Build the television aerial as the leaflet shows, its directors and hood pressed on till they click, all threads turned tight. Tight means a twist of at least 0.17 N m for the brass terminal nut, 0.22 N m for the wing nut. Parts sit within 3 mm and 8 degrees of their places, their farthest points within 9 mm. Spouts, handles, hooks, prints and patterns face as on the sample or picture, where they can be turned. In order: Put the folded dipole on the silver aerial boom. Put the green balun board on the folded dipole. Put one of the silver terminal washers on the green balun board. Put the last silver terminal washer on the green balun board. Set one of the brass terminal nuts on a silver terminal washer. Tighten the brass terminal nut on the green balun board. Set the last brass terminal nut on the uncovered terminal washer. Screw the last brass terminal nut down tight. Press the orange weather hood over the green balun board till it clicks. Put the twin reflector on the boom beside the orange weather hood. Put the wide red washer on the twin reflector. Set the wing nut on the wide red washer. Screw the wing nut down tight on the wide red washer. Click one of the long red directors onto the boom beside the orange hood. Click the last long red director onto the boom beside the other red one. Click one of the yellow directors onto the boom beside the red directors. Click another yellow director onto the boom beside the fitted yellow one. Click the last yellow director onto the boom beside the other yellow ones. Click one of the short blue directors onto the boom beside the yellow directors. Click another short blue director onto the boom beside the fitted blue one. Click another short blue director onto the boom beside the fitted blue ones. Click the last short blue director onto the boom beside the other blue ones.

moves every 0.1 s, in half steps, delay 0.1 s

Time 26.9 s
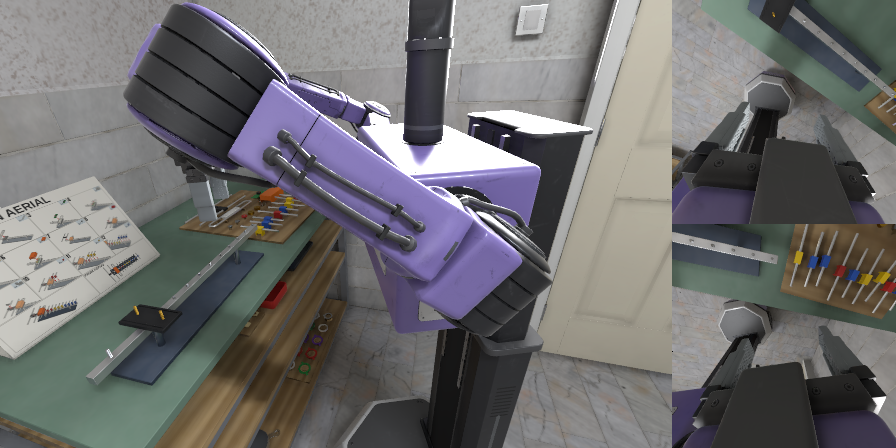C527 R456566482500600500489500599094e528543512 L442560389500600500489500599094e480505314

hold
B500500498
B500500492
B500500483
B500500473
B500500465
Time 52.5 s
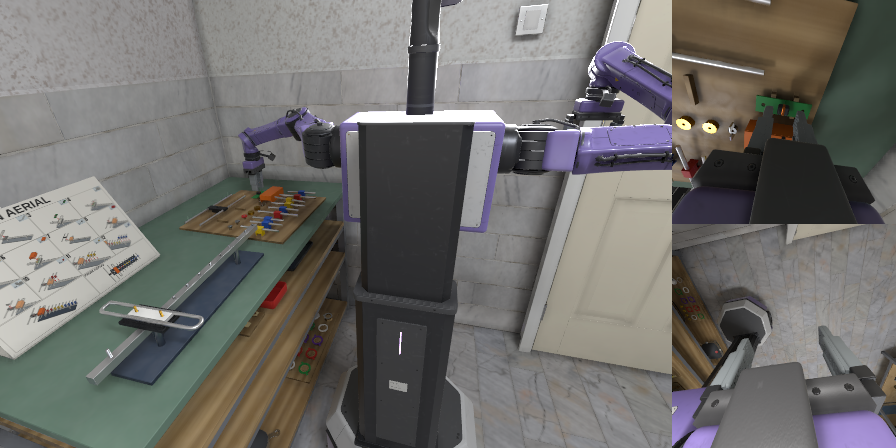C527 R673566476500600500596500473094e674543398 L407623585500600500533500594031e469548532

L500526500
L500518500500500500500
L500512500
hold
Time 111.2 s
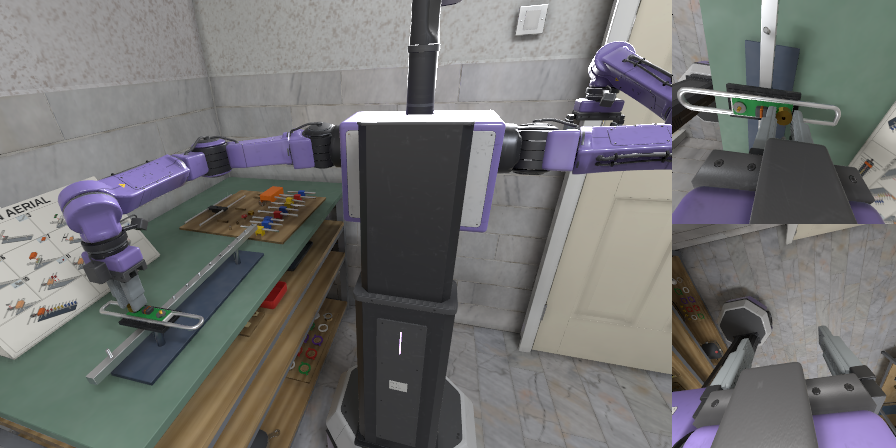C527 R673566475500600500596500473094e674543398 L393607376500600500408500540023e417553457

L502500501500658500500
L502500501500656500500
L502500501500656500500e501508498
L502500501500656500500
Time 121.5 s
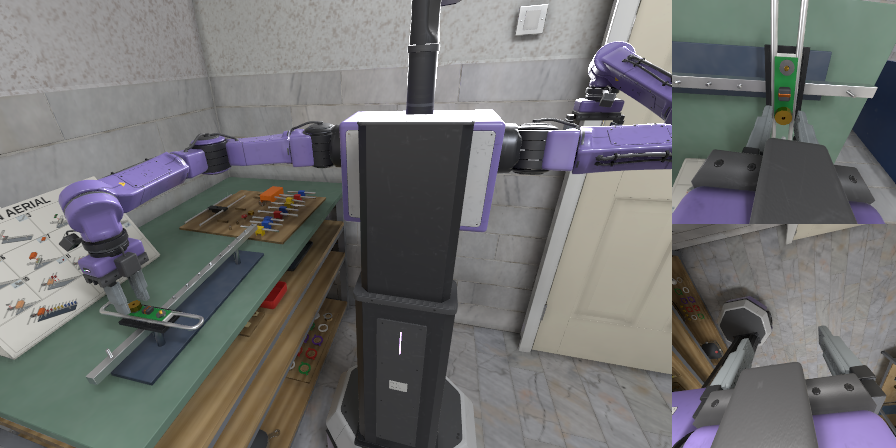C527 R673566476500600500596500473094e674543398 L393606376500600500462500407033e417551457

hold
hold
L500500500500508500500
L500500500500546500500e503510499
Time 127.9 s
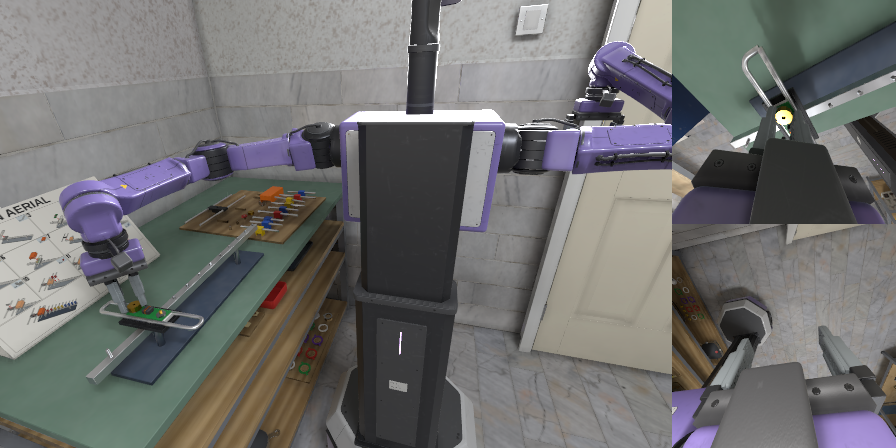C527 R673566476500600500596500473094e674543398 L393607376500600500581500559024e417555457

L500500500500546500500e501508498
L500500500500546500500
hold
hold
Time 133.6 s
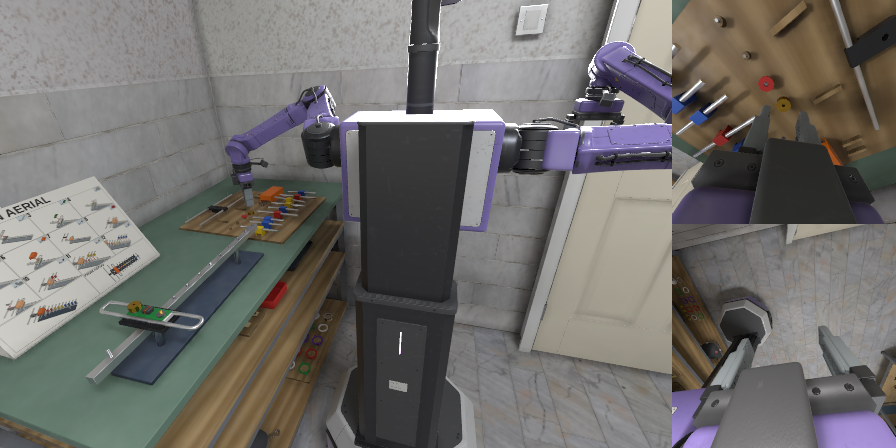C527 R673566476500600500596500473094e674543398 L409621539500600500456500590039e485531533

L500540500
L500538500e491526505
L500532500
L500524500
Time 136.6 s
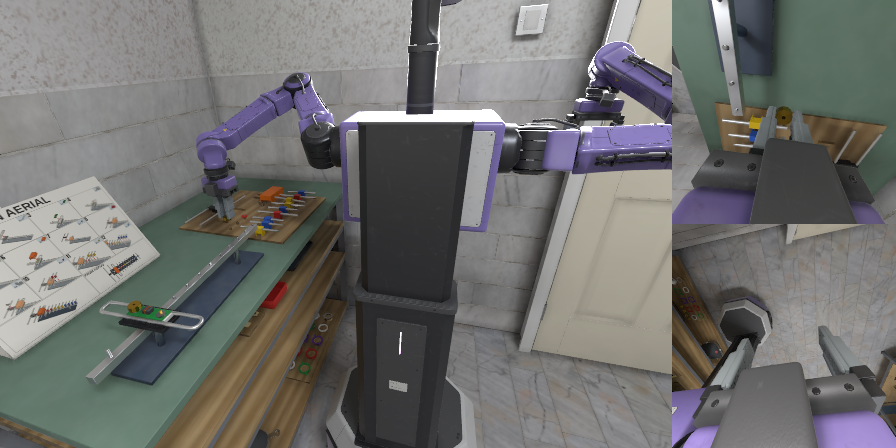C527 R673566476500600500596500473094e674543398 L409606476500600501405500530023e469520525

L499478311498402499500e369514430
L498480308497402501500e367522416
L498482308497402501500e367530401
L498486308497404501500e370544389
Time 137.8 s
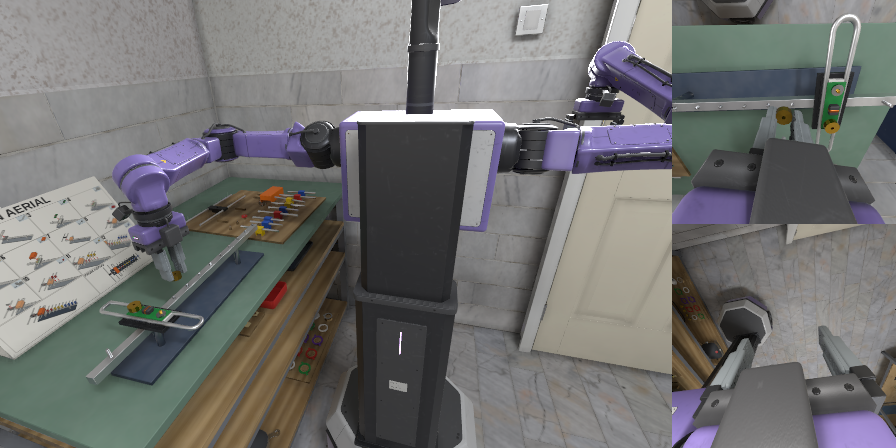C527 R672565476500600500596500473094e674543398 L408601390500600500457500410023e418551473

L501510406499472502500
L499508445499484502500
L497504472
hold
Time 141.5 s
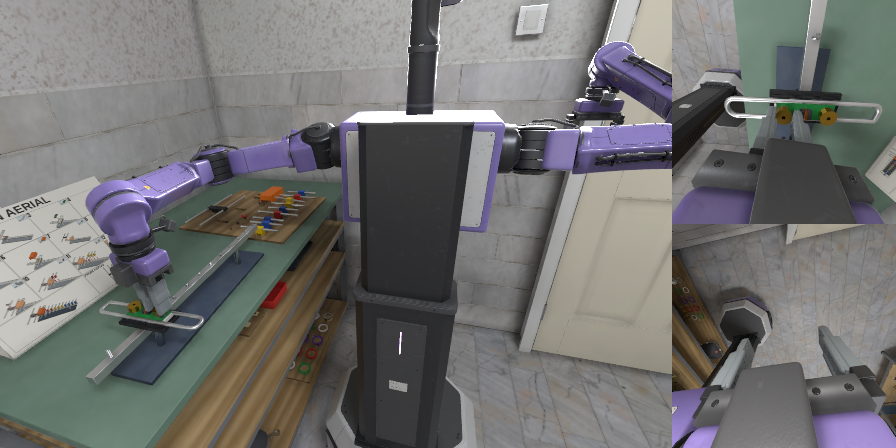C527 R673566476500600500596500473094e674542398 L409606372500600500412500548023e418558455

L500500500500658500500
L500500500500658500500
L500500500500658500500
L500500500500658500500
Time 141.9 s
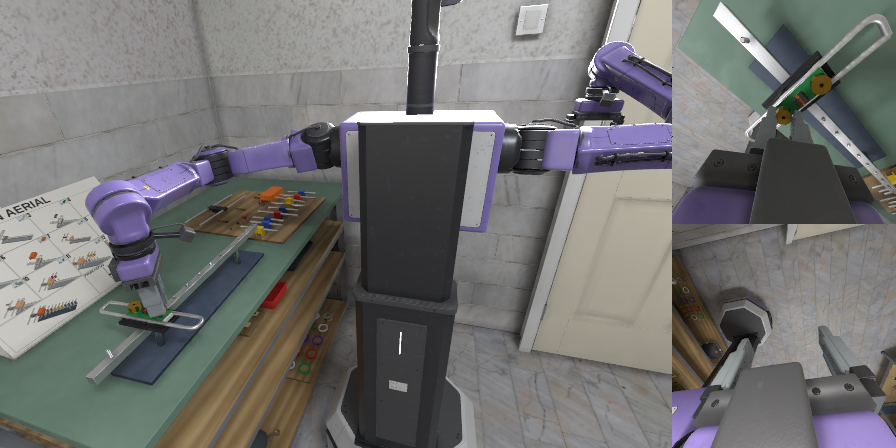C527 R673566476500600500596500473094e674542398 L409606372500600500476500597023e418558455

L500500500500658500500
L500500500500658500500
L500500500500656500500
L500500500500650500500
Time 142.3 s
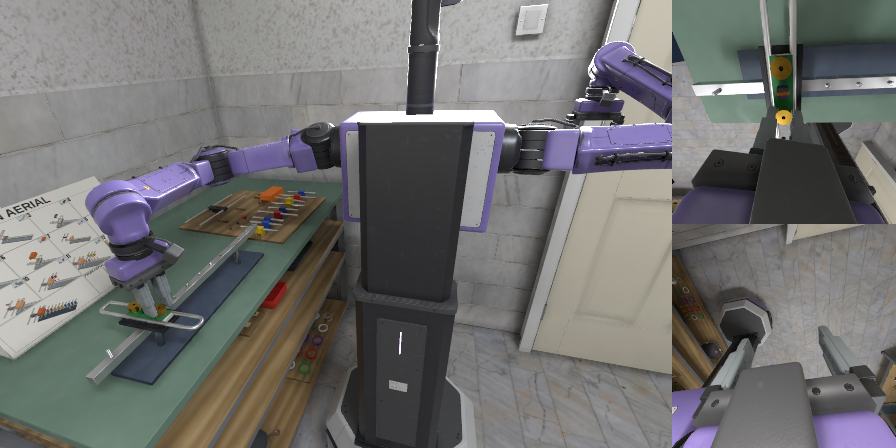C527 R673566476500600500596500473094e674542398 L409606372500600500556500583023e418559455

L500500500500620500500e499494502
L500500500500582500510
L500500500500546500500
hold
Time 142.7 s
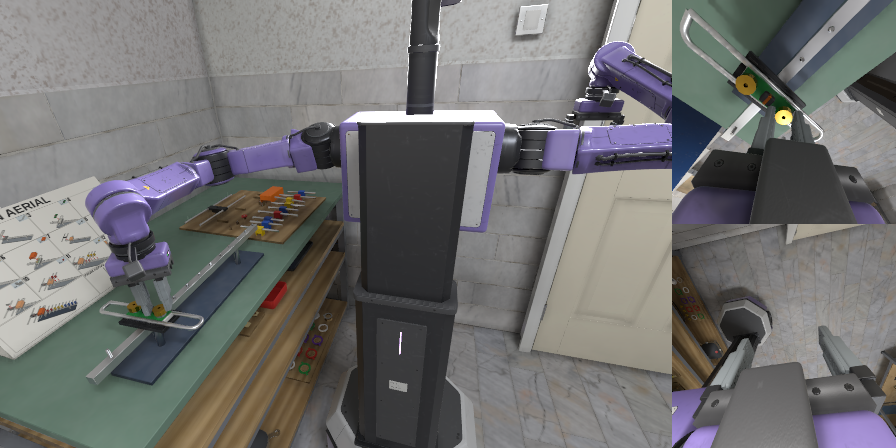C527 R673566476500600500596500473094e674542398 L409606372500600500596500528033e418558455

hold
hold
hold
hold
L500500500500452500500
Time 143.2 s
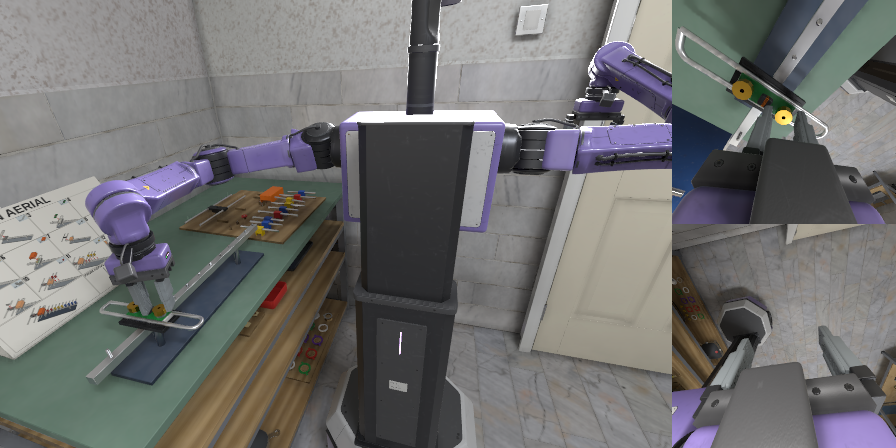C527 R673566476500600500596500473094e674542398 L409606372500600500598500519033e418558455

L500500500500406500500
L500500500500366500500
L499500502500352500500
L499500502500346500500e499492502
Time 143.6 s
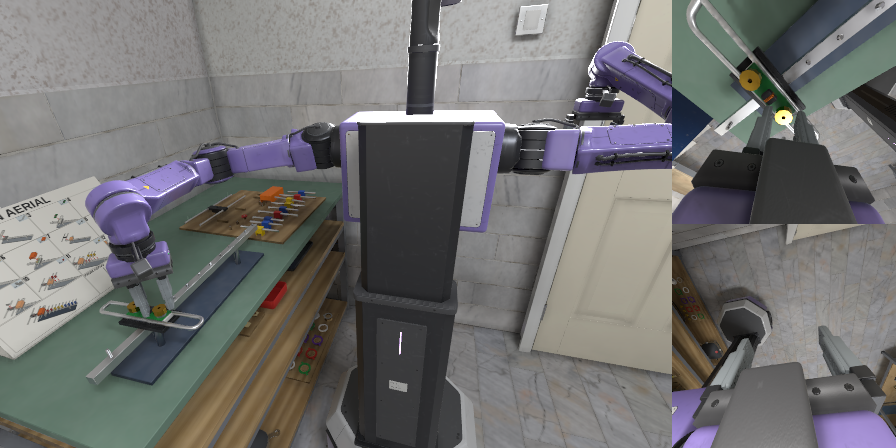C527 R673566476500600500596500473094e674542398 L409606372500600500585500552033e418557455

L499500502500344500500
L500500500500342500500
L500498500500342500500
L500500500500344500500e500494500
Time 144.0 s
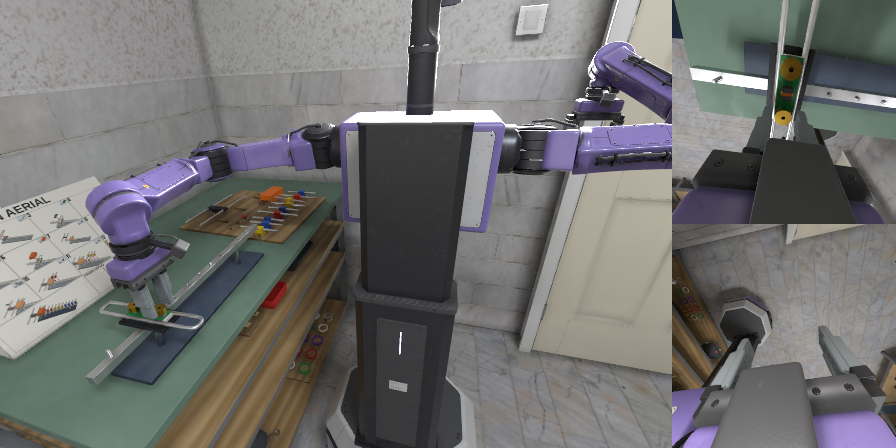C527 R673566476500600500596500473094e674543398 L409606372500600500520500598033e418555456

L498500499500344500500
L500500500500344500500
L500500500500342500500
L500500500500342500500e501496503
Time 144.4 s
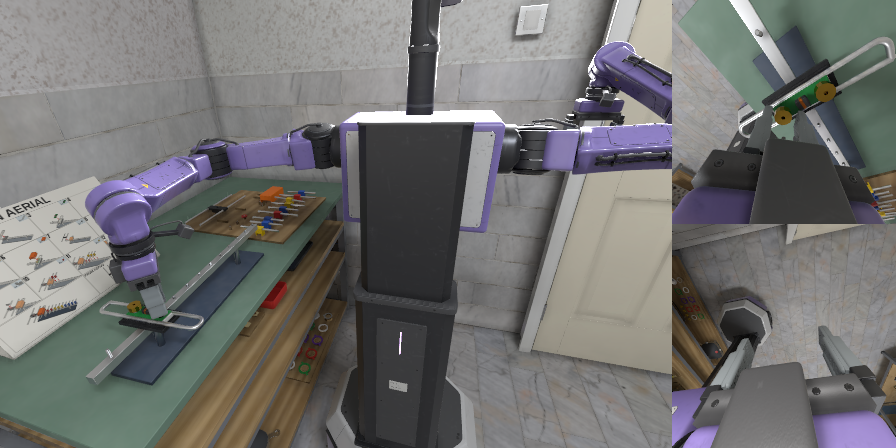C527 R673566476500600500596500473094e674543398 L409606372500600500441500580033e417554456

L500500500500342500500
L500500500500342500500
L500500500500344500500
L500498500500344500500e501496498
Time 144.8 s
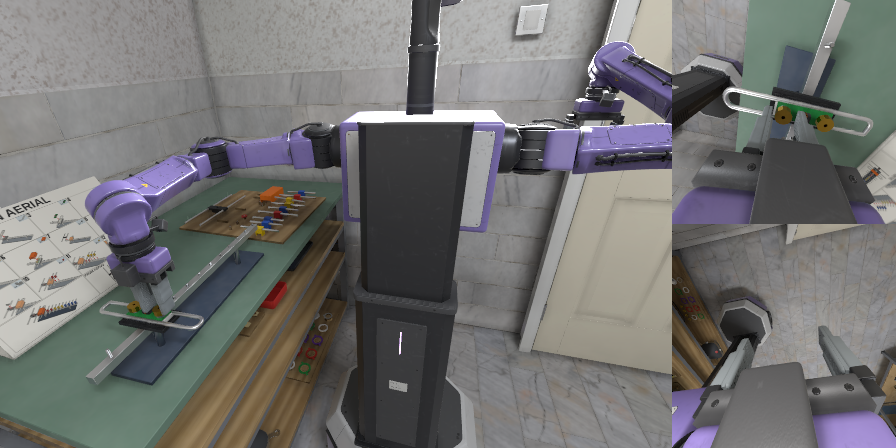C527 R673566476500600500596500473094e674542398 L409606372500600500400500509033e417553456

L500500500500344500500
L500500500500342500500
L500500500499348502500
L500500500499380502500
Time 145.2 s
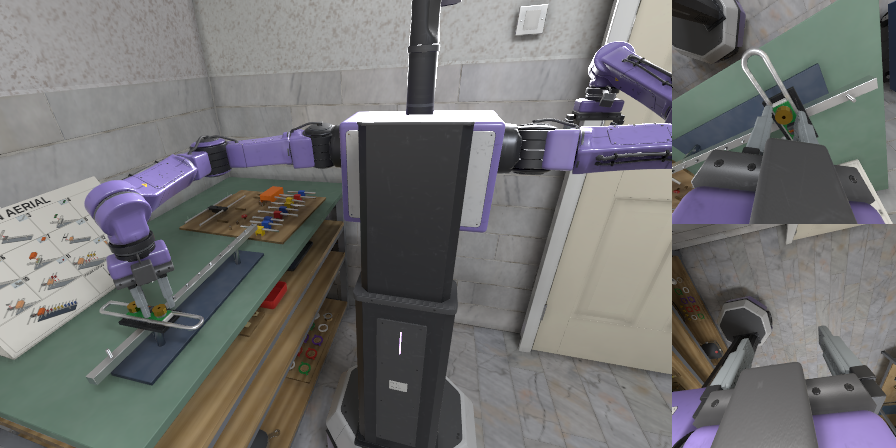C527 R673566476500600500596500473094e674542398 L409606372500600500426500433033e417552456

L500500500500418500500
L500500500500456500500
hold
hold
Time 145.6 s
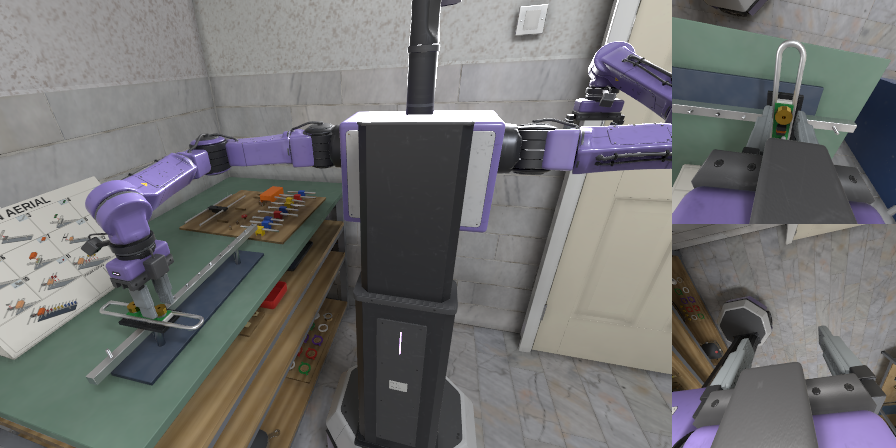C527 R673566476500600500596500473094e674542398 L409606372500600500471500404033e417551456

L500500500500498500467
hold
hold
hold
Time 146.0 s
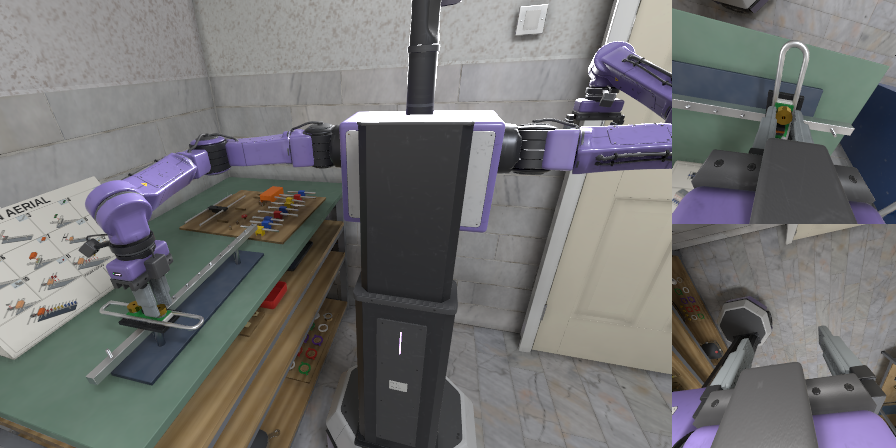C527 R673566476500600500596500473094e674542398 L409606372500600500475500403023e417551456

L500500500500508500500
L500500500500548500500e503508499
L500500500500592500500
L500500500500630500500
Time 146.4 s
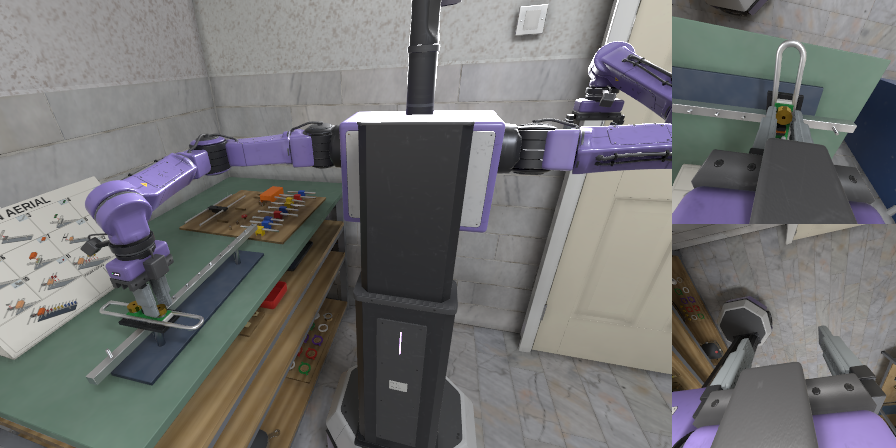C527 R673566476500600500596500473094e674542398 L409606372500600500464500407023e417551456

L500500500500648500500
L500500500500654500500e502508501
L500500500500656500500
L500500500500656500500
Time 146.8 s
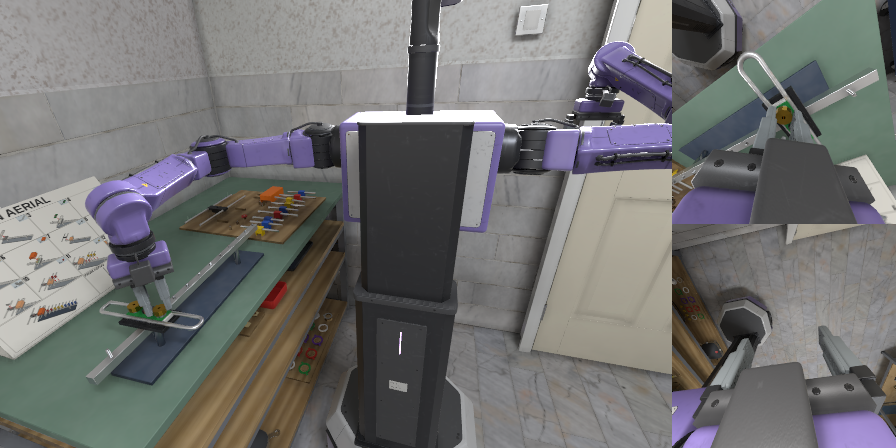C527 R673566476500600500596500473094e674542398 L409606372500600500410500457023e417552456

L500500500500656500500
L500500500500658500500e502510501
L500500500500658500500
L498500499500658500500
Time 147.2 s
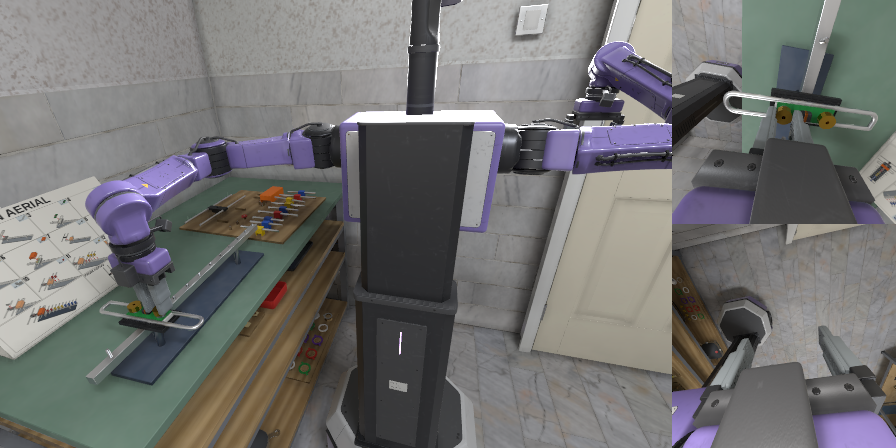C527 R673566476500600500596500473094e674542398 L409606372500600500408500538023e417553456

L498500499500658500500
L498500499500658500500e502512501
L498500499500658500500
L498500499500656500500
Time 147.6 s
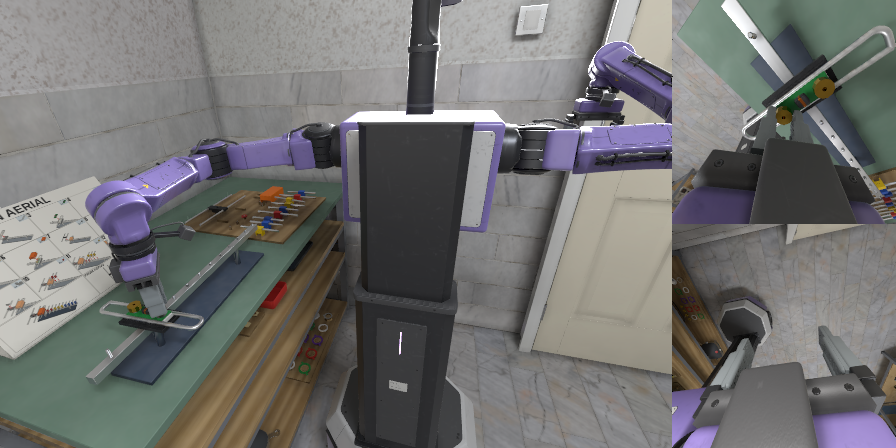C527 R673566476500600500596500473094e674542398 L409606372500600500467500594023e418554455

L498500499500656500500
L497500501500658500500
L497500501500658500500e501510498
L497500501500658500500
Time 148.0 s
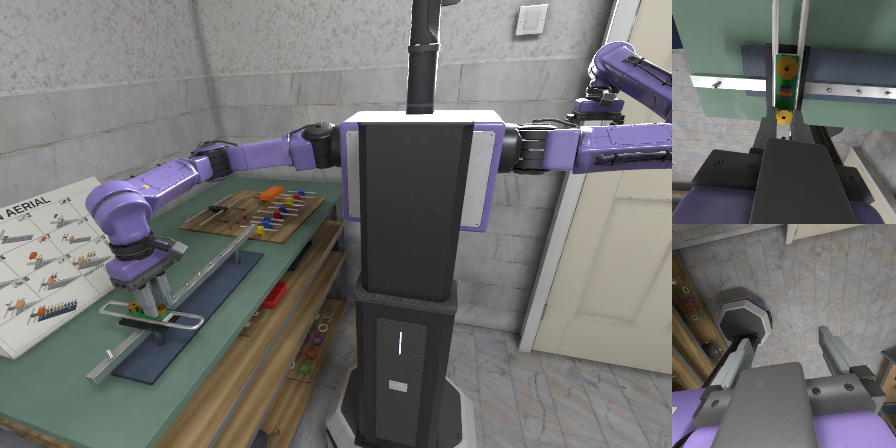C527 R673566476500600500596500473094e674542398 L409606372500600500547500588023e418555455

L499500502500652500500
L499500502500620500500
L499500502500582500510
L499500502500544500500
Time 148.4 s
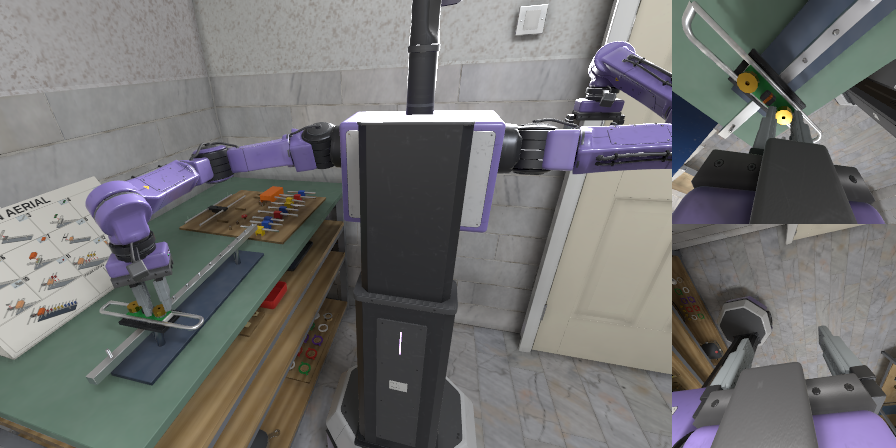C527 R673566476500600500596500473094e674542398 L409606372500600500595500532024e418557456

hold
hold
hold
hold
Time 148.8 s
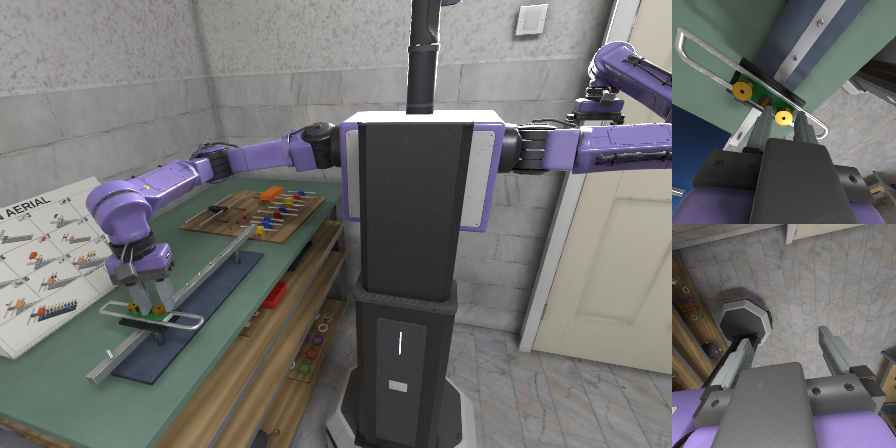C527 R673566476500600500596500473094e674542398 L409606372500600500598500519033e418557456

hold
L500500500500454500500e501506498
L501500498500406500500
L501500498500366500500
L499498497500350500500
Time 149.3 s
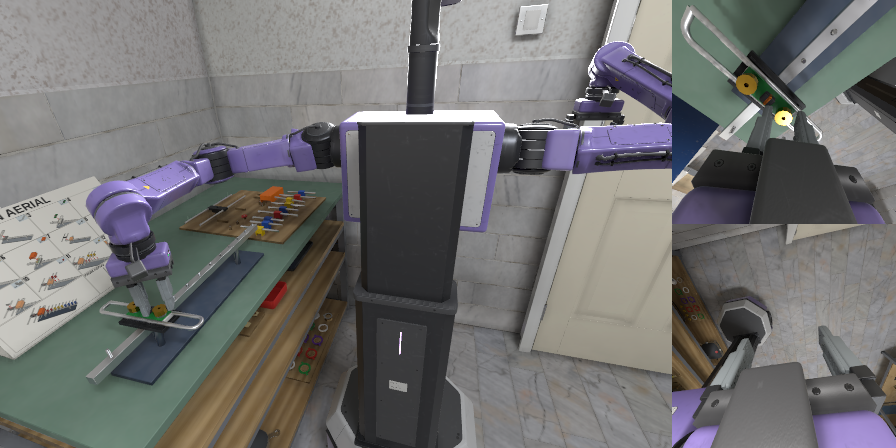C527 R673566476500600500596500473094e674542398 L409606372500600500590500544033e418557456

L498498499500346500500
L498498499500344500500e500494500
L500500500500344500500
L500500500500344500500
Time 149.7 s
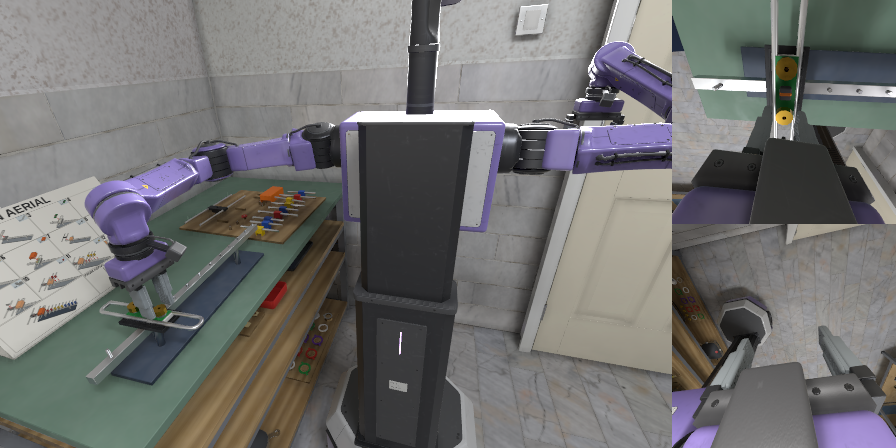C527 R673566476500600500596500473094e674542398 L408606372500600500530500595033e418555455

L500500500500342500500
L500500500500342500500e500494500
L500500500500342500500
L502500501500344500500
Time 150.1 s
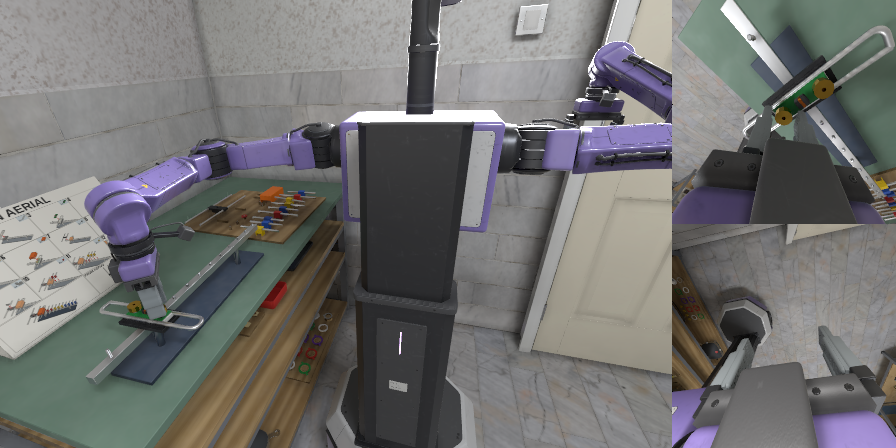C527 R673566476500600500596500473094e674542398 L408606372500600500449500586033e418554455

L500500500500344500500
L500500500500342500500e501498498
L500500500500342500500
L500500500500342500500
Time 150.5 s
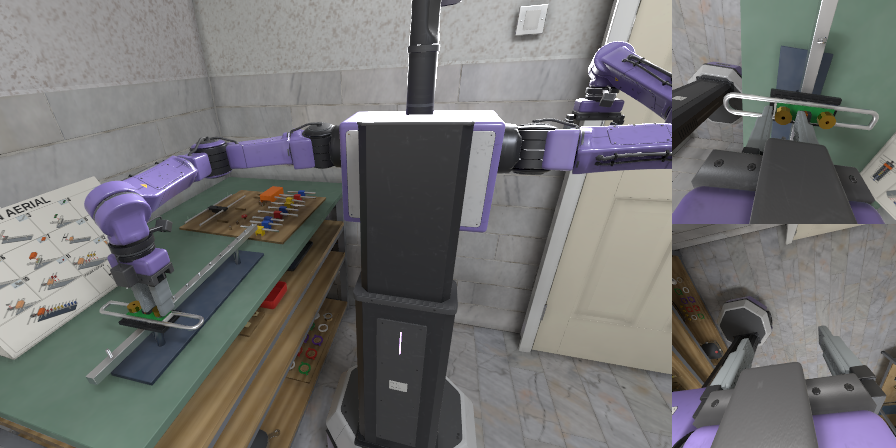C527 R673566476500600500596500473094e674542398 L409606372500600500402500520033e417553455

L500500500499344502500
L500498500499344502500
L500500500500342500500
L500500500500348500500e502498501
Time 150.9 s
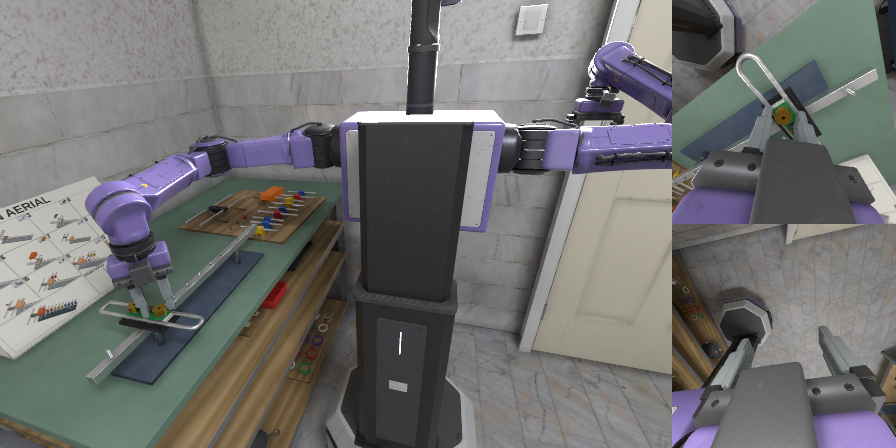C527 R673566476500600500596500473094e674542398 L409606372500600500419500441033e417552456

L500500500500380500500
L500500500500418500500
L500500500500456500500
hold
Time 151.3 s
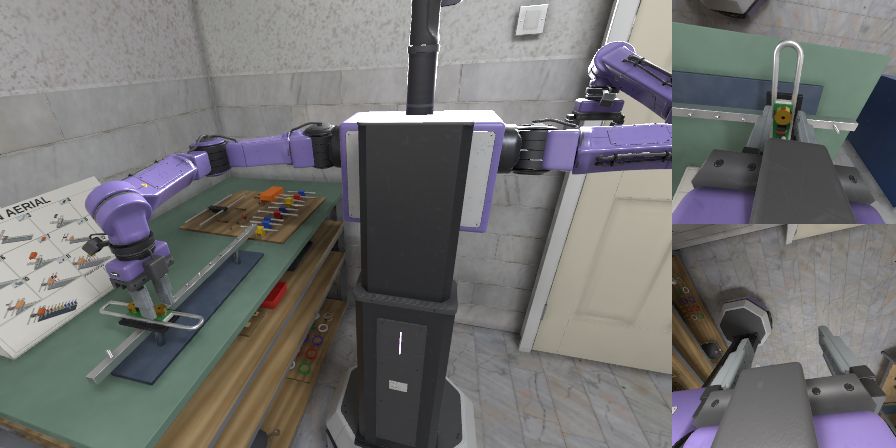C527 R673566476500600500596500473094e674543398 L409606372500600500469500405033e417552456

hold
L500500500500498500467
hold
hold
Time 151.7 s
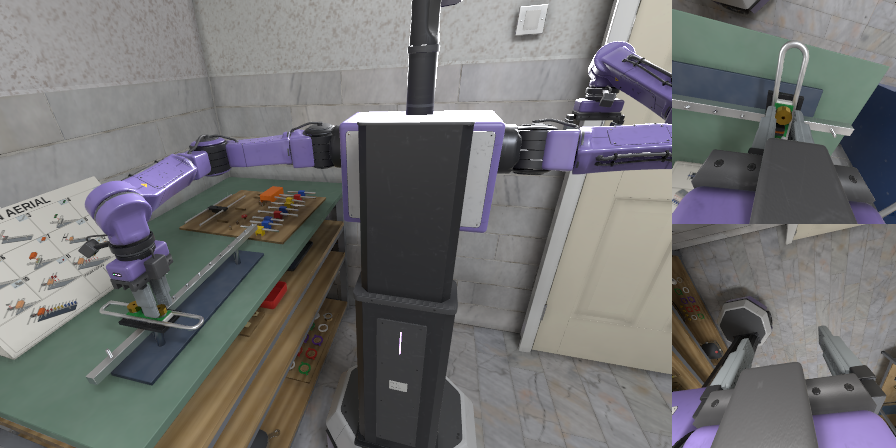C527 R673566476500600500596500473094e674543398 L409606372500600500475500403024e417552455

hold
L500500500500508500500
L500500500500548500500
L500500500500592500500
L500500500500630500500
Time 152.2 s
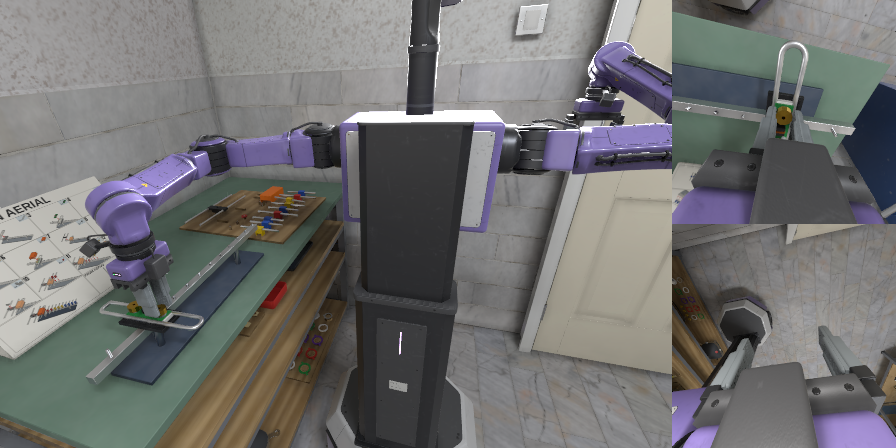C527 R673566476500600500596500473094e674543398 L409606372500600500470500405023e417552456

L500500500500648500500e502506501
L500500500500654500500
L500500500500656500500
L500500500500656500500e502512496
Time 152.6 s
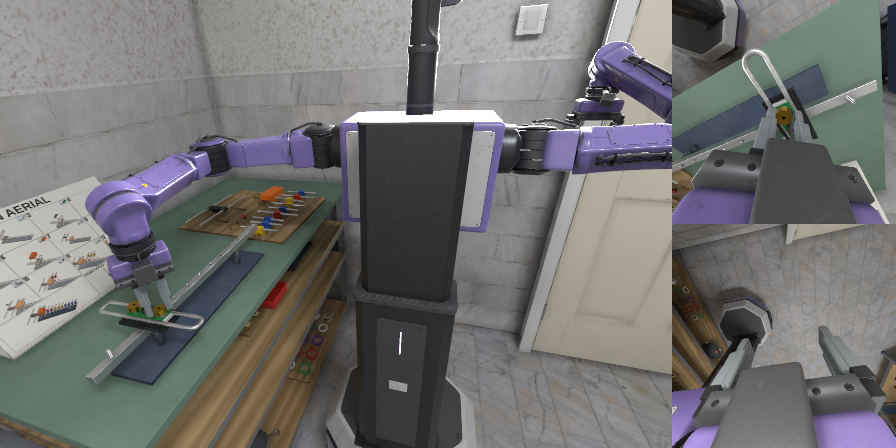C527 R673566476500600500596500473094e674542398 L409606372500600500414500448023e417552456

L500500500500656500500
L500500500500658500500
L500500500500658500500
L500500500500658500500
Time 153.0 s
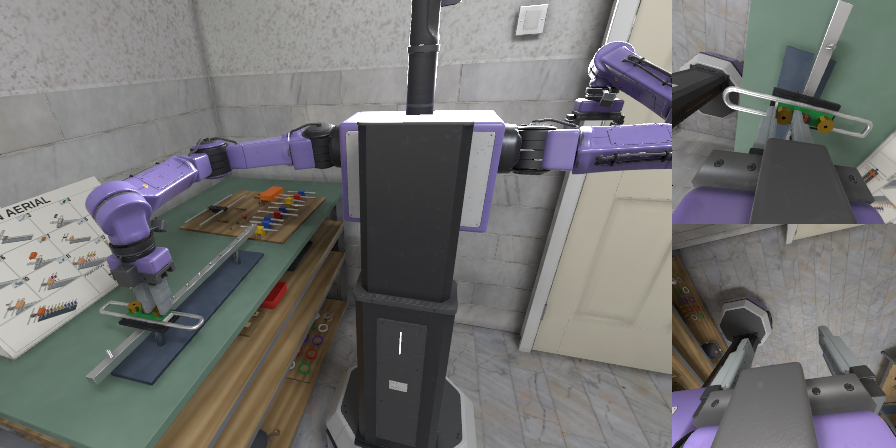C527 R673566476500600500596500473094e674542398 L409606372500600500404500528023e417554456

L500500500500658500500e501508498
L500500500500658500500
L500500500500658500500
L500500500500656500500e502514496
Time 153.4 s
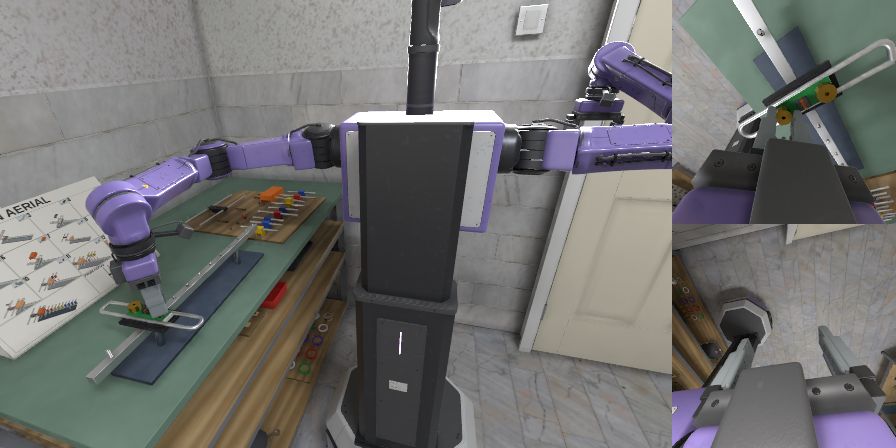C527 R673566476500600500596500473094e674543398 L409606372500600500457500590023e418554456

L500500500500656500500
L500500500500656500500
L500500500500658500500
L500500500500658500500
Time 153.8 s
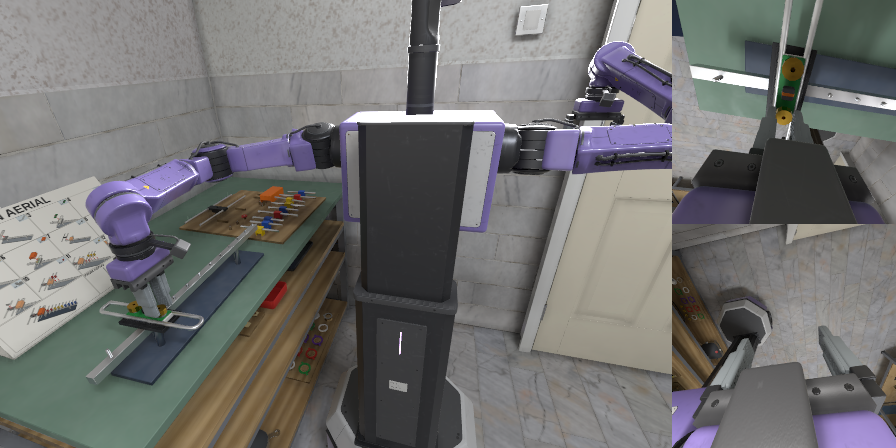C527 R673566476500600500596500473094e674542398 L409606372500600500538500593023e418556455

L500500500500652500500e501508498
L500500500500620500500
L500500500500582500510
L500500500500544500500
